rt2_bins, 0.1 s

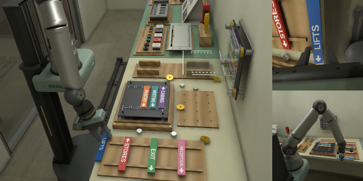R 318 -384 10, 35 0 -94, -94 0 -35, 41. Base. Camera 606 -1113 786, -15 79 -59, 99 14 -7

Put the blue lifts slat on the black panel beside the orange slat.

0 128 128 128 129 128 128 181 128 128 128
